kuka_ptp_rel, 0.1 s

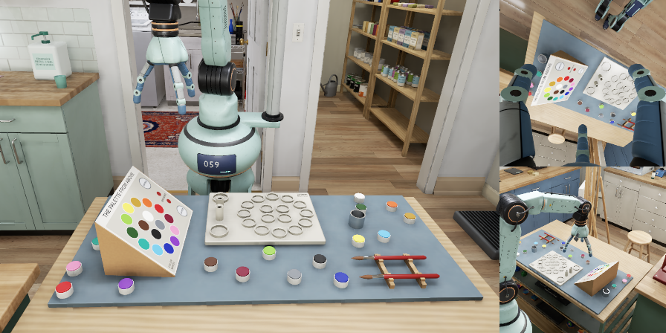R joints 11 2 97 1 73 -102, 411 -79 329, 0 0 -100, 0 100 0, 142, tips 0 -82 147, 71 41 147, -71 41 147. Torso joints 285. Base. Camera 1277 115 591, -89 1 -45, -1 100 3

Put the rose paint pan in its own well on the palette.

PTP_REL {A1 0.11, A2 -0.07, A3 0.07, A4 0.05, A5 -0.02, A6 -0.12}
SET_base({forward 6.8, left -14.7, turn_left 0.43})
